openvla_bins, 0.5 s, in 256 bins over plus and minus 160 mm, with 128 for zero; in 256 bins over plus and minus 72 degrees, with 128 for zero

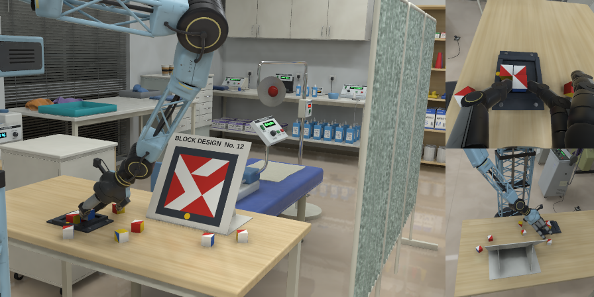R -408 191 1552, -65 57 51, 50 -19 85, 26, tips 0 -26 176, 30 106 171, 0 24 178, -30 108 170. Camera 559, 3 -98 -20

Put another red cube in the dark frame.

128 135 129 128 128 128 19 128 128 128 128 128 128 128 128 128 128 128 128
